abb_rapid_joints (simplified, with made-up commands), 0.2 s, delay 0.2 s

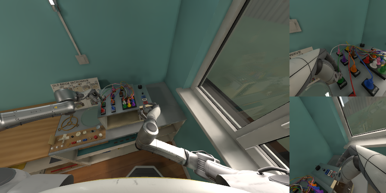R joints 14 14 -65 118 -47 -94 141, 512 -14 1115, 75 44 -50, 50 -86 0, 11, tips 15 31 134, 16 70 136, 7 47 80, -11 44 71. L joints 32 78 -65 111 41 -17 77, 600 339 1059, 2 -50 -87, -100 0 -3, 0, tips 17 -41 133, 18 -55 134, 7 -47 74, -11 -44 65. Torso joints 940. Base. Head 0 49. Camera 132 2 1636, 66 0 -75, 0 -100 0
T_ROB_R: MoveAbsJ [14.2,13.6,-64.7,117.6,-47.2,-94.1,141.2], v10, fine, tool0;
T_ROB_R: g_MoveTo 10.7;
T_ROB_R: Set_thumb [15.4,31.4,134.3];
T_ROB_R: Set_index [16.3,69.7,135.6];
T_ROB_R: Set_middle [6.8,46.8,79.9];
T_ROB_R: Set_ring [-11.0,43.6,71.2];
T_ROB_L: MoveAbsJ [32.5,78.4,-64.8,110.8,40.9,-17.1,76.8], v10, fine, tool0;
T_ROB_L: g_MoveTo 0.0;
T_ROB_L: Set_thumb [17.1,-41.4,133.4];
T_ROB_L: Set_index [18.2,-55.4,134.2];
T_ROB_L: Set_middle [7.2,-47.4,73.7];
T_ROB_L: Set_ring [-10.9,-43.7,65.5];
Set_torso [939.9];
Set_base [0.0,0.0,0.0];
Set_head [0.0,48.7];

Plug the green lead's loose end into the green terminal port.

T_ROB_R: MoveAbsJ [14.3,13.5,-64.6,117.6,-47.2,-94.1,141.2], v10, fine, tool0;
T_ROB_R: g_MoveTo 10.9;
T_ROB_R: Set_thumb [15.0,31.4,134.3];
T_ROB_R: Set_index [16.2,69.7,135.5];
T_ROB_R: Set_middle [6.7,46.8,79.9];
T_ROB_R: Set_ring [-11.0,43.6,71.3];
T_ROB_L: MoveAbsJ [31.7,77.8,-64.6,110.0,40.3,-16.8,76.6], v40, fine, tool0;
T_ROB_L: Set_thumb [17.0,-46.6,131.5];
T_ROB_L: Set_index [19.0,-50.9,132.4];
T_ROB_L: Set_middle [7.2,-47.9,69.0];
T_ROB_L: Set_ring [-10.9,-44.8,61.6];
Set_head [-0.1,48.7];
